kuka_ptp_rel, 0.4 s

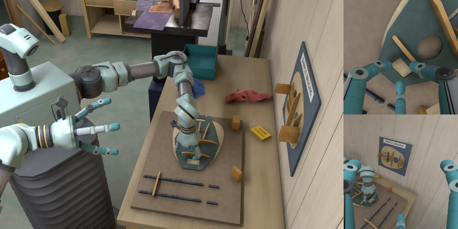R joints 82 27 -48 139 -150 72 -37, 408 69 460, 46 88 -7, 82 -46 -33, 142, tips 0 -82 147, 71 41 147, -71 41 147. L joints 78 76 -87 119 -135 106 126, 387 422 67, 2 11 -99, -44 89 9, 35, tips 0 26 146, 21 -13 146, -22 -13 146. Torso joints 392. Base. Camera 962 -255 1033, -54 54 -65, 71 71 0

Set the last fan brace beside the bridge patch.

R: PTP_REL {A1 -0.36, A2 0.02, A3 -0.18, A4 0.27, A5 -0.44, A6 -0.01, A7 0.06}
L: PTP_REL {A1 2.32, A2 -5.45, A3 -2.13, A4 4.09, A5 1.37, A6 0.32, A7 -14.95}
L: GRIP(35.4)
SET_torso({t1 2.7})
